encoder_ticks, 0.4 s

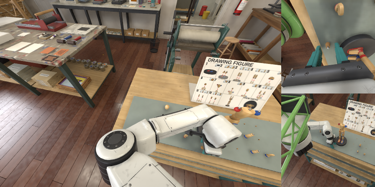R joints -55 65 113 121 -65 -72 33, 600 -127 880, -6 -25 -97, 97 -24 0, 41. Torso joints 508. Base. Camera 517 194 1422, 62 -1 -79, -1 -100 0
1424,2785,3336,3421,1311,1225,2420,41,508,0,0,2048

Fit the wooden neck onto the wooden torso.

1422,2778,3348,3410,1321,1235,2427,41,508,0,0,2048
